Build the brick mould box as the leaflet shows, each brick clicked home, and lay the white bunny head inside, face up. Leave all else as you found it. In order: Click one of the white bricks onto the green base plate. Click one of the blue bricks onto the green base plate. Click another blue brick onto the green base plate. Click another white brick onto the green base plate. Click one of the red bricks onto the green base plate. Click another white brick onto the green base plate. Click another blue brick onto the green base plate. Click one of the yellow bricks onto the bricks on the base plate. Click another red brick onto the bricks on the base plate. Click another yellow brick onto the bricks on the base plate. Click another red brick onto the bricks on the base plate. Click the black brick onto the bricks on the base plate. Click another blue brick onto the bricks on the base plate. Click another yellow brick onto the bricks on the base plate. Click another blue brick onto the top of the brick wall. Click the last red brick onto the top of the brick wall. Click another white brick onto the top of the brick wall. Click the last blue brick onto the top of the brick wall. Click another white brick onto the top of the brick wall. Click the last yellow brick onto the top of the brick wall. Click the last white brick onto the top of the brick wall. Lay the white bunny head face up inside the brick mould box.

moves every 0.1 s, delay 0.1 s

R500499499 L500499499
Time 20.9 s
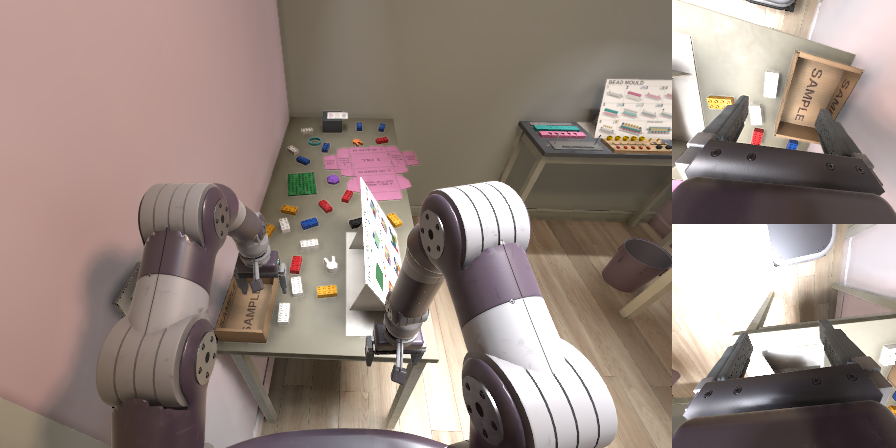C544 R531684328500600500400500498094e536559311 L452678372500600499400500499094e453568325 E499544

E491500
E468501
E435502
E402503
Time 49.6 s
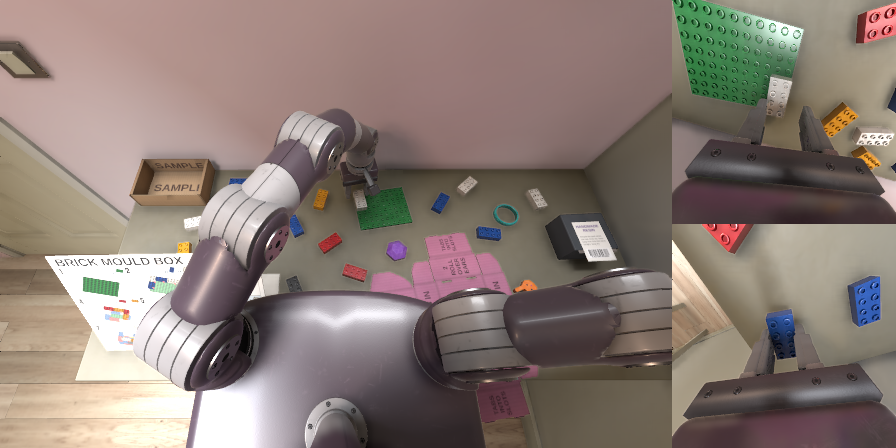C563 R666699277500600500521500598030e620589273 L511698380500600500403500475046e487593335 E500563

R460497530500497500500 L457499505500482500500
R457498532500497500500 L454500506500481500500
R456499533501497501500 L453500505500481501500
R457499532501496501500 L453498505500481501500
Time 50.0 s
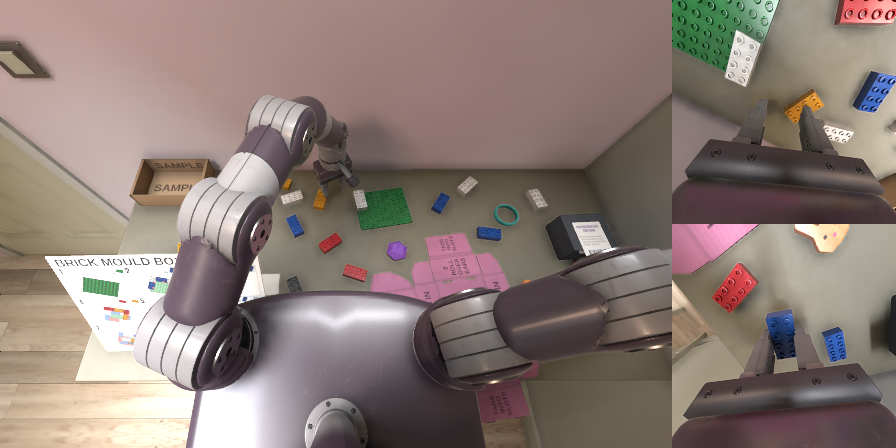C563 R650699289501600500517500599030e616582280 L494698382501600500412501453046e479590336 E500563

R458499531500496500500 L453499505500481500500
R457499532500497500500 L453499506500481500500
R456499533501497501500 L454500506500481501500
R456499533501497501500 L454499506500481501500
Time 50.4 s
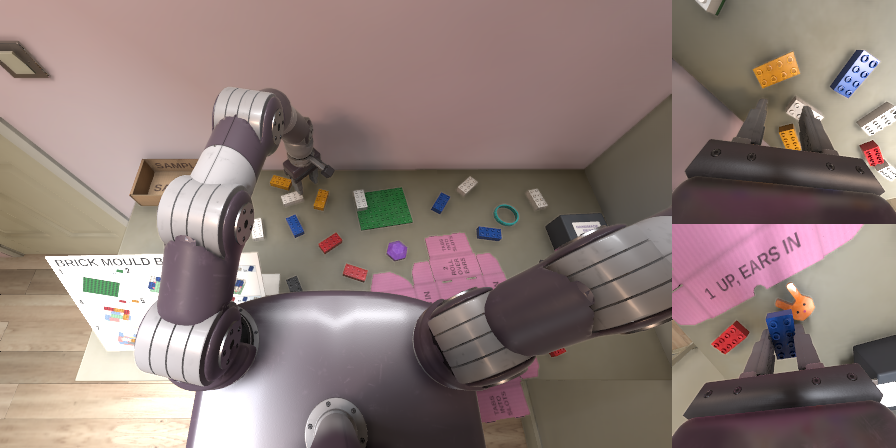C563 R632699304501600500512500599030e609577291 L474698385500600500429500429046e467588339 E500563

R457499532501496501500 L454499505500481500500
R457499532501496500500 L453499505500481500500
R456499532500497500500 L453499505500481500500
R457499533500497501500 L454499506500481501500
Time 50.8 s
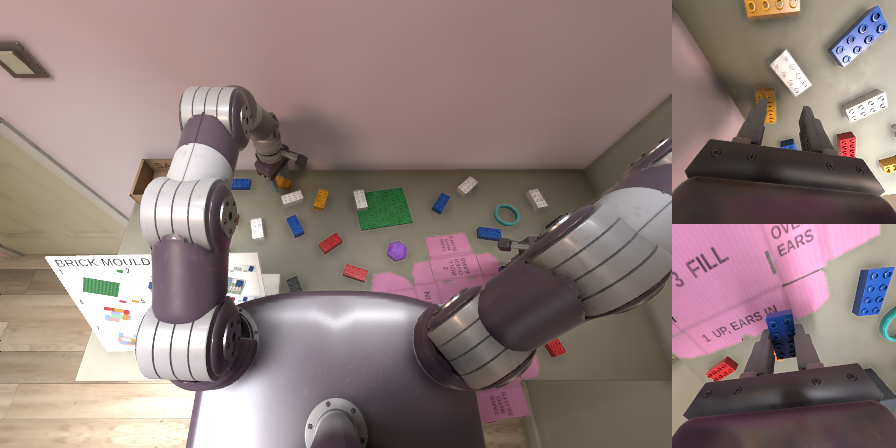C563 R613699318501600500507500600030e600574304 L454698387501600500453500412046e455588341 E500563

R457500533501496501500 L454500506500481501500
R457500533501496501500 L454500506500481500500
R457499533500497500500 L456501505500482500500
R457499533500497500500 L459502504500483501500
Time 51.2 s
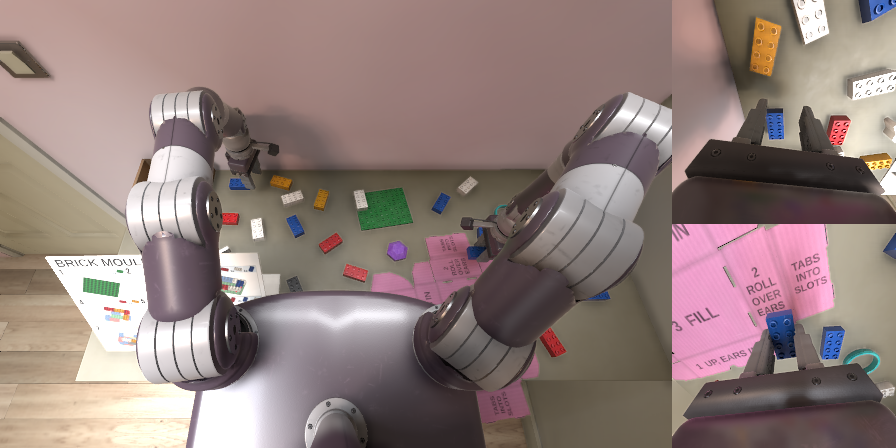C563 R595699332500600500502500600030e587574317 L434698390501600500480500402046e443591341 E500563

R457499533501497501500 L470505503501488501500
R457500533501497501500 L482506502501493501500
R458500533501496501500 L492505501
R458499534501496501500 L498503500500499500500
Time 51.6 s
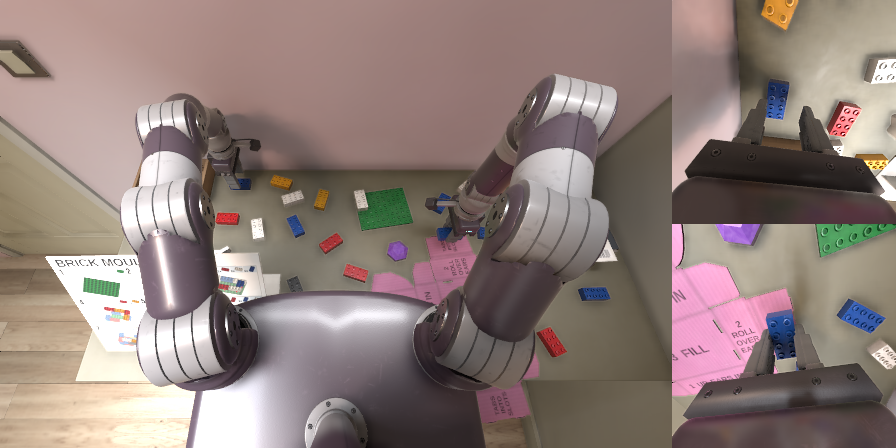C563 R577699347501600500497500600030e572574326 L423701391500600500497500400046e436595341 E500563

R457499534500497501500 L501501499
R457499534500497500500
R457500533501496500500
R457500533501496501500
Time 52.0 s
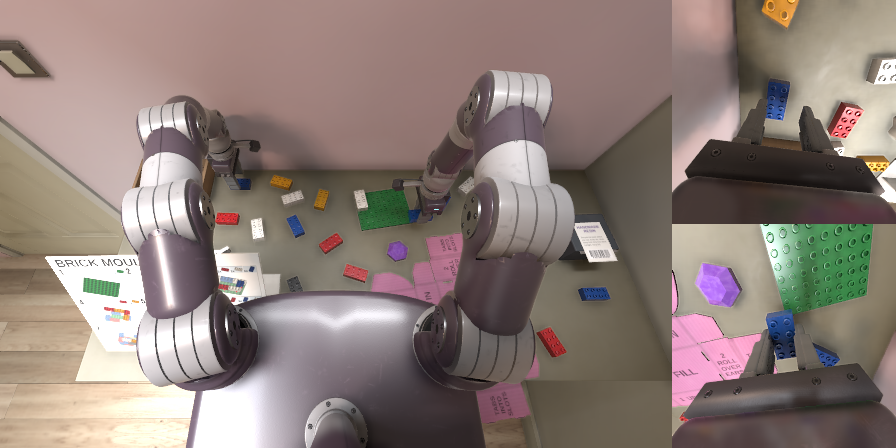C563 R558699361501600500491501600030e556577333 L423702391500600500497500400046e435597341 E500563

R458499534501497501500
R458499534501497501500
R459501532501497501500
R463503529501497501500
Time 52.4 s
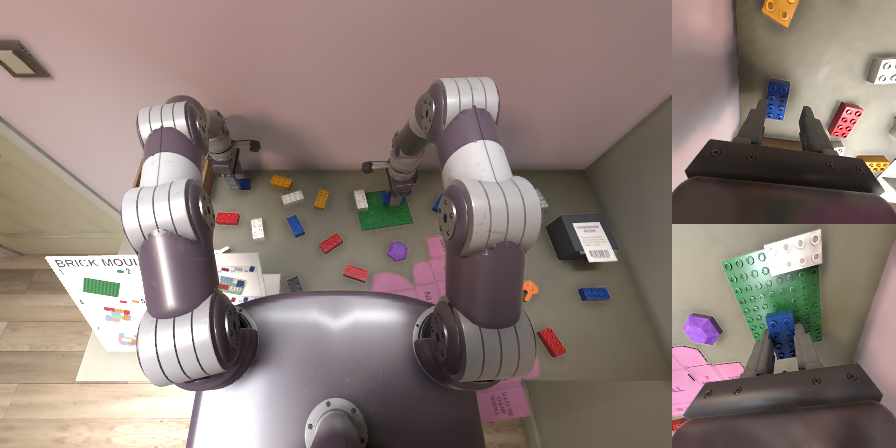C563 R539699376501600500487500599030e544582337 L423702391500600500497500400046e435596341 E500563

R474505521
R485506513501499501500
R493505506
R498503502500499500500
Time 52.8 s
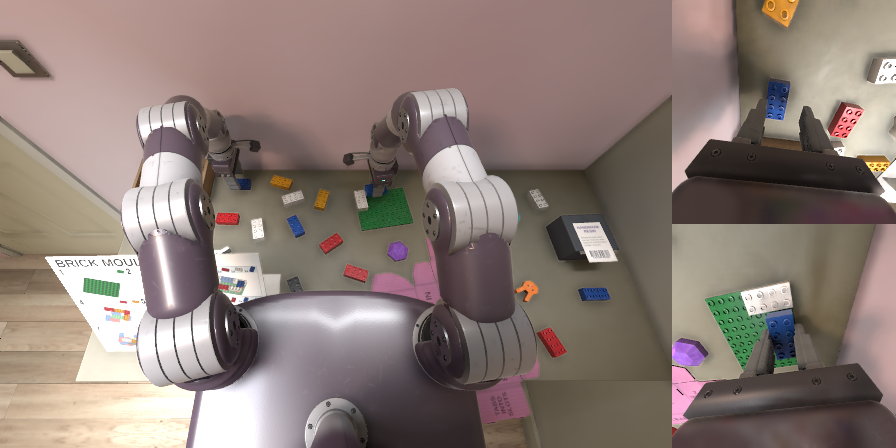C563 R529701384500600500484500599030e536590340 L423702391500600500497500400046e436596341 E500563

hold
R501500500
hold
hold
hold
